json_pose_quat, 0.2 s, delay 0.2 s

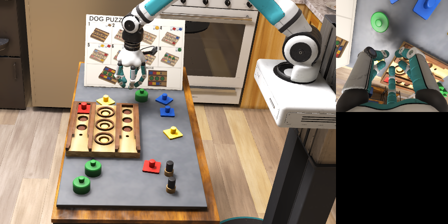R 607 -233 131, 1 0 -100, 46 89 0, 34, tips 0 -25 147, 24 -8 147, 15 20 147, -15 20 147, -24 -8 147. Base. Camera 668 1355 1033, -12 -83 -54, -99 8 9
{"arm": {"position": [0.607, -0.233, 0.131], "rotation": [0.005, 0.237, 0.971, 0.000], "gripper": 0.034, "thumb": [0.000, -0.025, 0.147], "index": [0.024, -0.008, 0.147], "middle": [0.015, 0.020, 0.147], "ring": [-0.015, 0.020, 0.147], "little": [-0.024, -0.008, 0.147]}, "base": [0.000, 0.000, 0.000]}

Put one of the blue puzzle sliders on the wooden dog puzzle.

{"arm": {"position": [0.514, -0.273, 0.115], "rotation": [0.001, 0.253, 0.967, 0.001], "index": [0.025, -0.008, 0.147], "middle": [0.015, 0.021, 0.147], "ring": [-0.015, 0.021, 0.147]}}
